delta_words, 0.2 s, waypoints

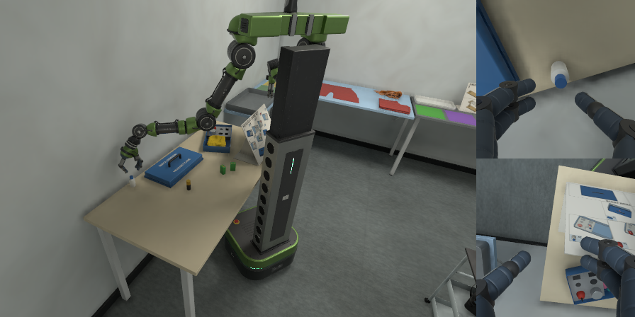R 277 674 1872, 0 100 0, -19 0 -98, 57, tips 0 -37 145, 12 36 146, -12 36 147. L -540 893 1175, -7 100 4, -75 -3 -66, 44, tips 0 31 145, 12 -31 147, -12 -30 146. Base. Camera 1014, 3 56 83, 100 -6 0

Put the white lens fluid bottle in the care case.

R right 0 tipaway 0 open 1t500500500i500500500m500500500 L left 7 down 7 near 7 ccw 1 open 1t500499500i500500500m500500500 B500500500
